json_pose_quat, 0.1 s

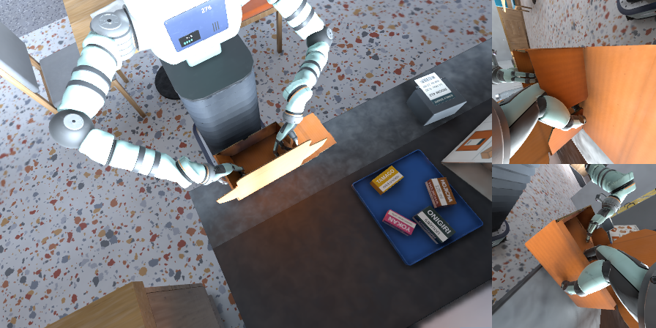R 484 -131 811, 18 3 -98, -4 100 2, 45, tips 13 25 104, 18 83 105, 3 82 104. L 493 109 798, 69 11 -72, 12 95 27, 21, tips 13 -28 105, 18 -39 97, 4 -83 103. Base. Camera 829 -126 1682, -39 7 -92, 45 88 -12
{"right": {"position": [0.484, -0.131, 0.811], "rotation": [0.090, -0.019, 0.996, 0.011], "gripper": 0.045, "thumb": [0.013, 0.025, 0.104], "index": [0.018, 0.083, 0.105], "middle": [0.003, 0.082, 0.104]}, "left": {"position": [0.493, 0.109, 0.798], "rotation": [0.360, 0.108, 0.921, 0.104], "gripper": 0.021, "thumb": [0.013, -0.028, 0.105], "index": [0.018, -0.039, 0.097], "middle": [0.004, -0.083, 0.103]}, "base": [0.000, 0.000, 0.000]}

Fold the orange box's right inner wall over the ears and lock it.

{"right": {"position": [0.485, -0.134, 0.804], "rotation": [0.152, -0.016, 0.988, 0.004], "gripper": 0.030, "thumb": [0.014, 0.028, 0.103], "index": [0.018, 0.075, 0.106], "middle": [0.004, 0.079, 0.105]}, "left": {"position": [0.493, 0.110, 0.792], "rotation": [0.362, 0.118, 0.918, 0.111], "gripper": 0.005, "thumb": [0.014, -0.040, 0.101], "index": [0.017, -0.032, 0.093], "middle": [0.012, -0.094, 0.101]}}
